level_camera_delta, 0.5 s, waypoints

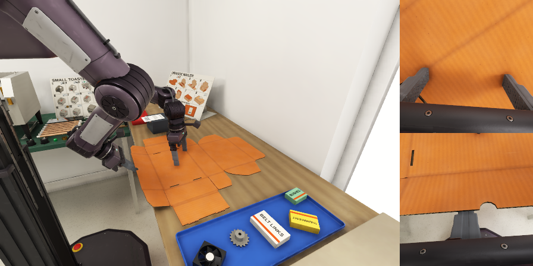R -253 451 621, 58 77 28, 44 0 -90, 0. L -80 450 718, 9 100 -2, -21 0 -98, 110. Base. Camera 465, 0 43 90, 100 -1 0

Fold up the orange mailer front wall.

R540450519500500500500 L496509501500500501501 B500500500
